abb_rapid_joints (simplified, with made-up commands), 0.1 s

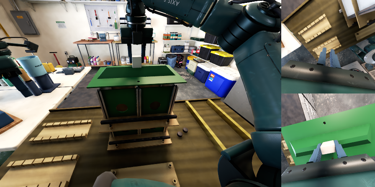R joints 124 25 -95 75 -73 102 61, 518 -138 446, 20 -4 -98, -20 -98 0, 40. L joints 120 46 -99 84 -70 105 -16, 487 267 380, 0 0 -100, -83 -56 0, 14. Torso joints 489. Base. Head -18 35. Camera 113 -27 563, 78 -25 -58, -30 -95 0
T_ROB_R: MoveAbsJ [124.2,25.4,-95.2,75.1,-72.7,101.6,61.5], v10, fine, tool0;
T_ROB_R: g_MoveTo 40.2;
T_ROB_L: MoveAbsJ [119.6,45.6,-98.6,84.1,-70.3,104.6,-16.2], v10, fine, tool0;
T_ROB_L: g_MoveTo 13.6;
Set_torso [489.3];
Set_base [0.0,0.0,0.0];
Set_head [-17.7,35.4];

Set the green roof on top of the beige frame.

T_ROB_R: MoveAbsJ [124.1,25.7,-95.2,75.5,-72.8,101.6,61.5], v20, fine, tool0;
T_ROB_R: g_MoveTo 0.3;
Set_base [-0.1,-0.2,0.0];
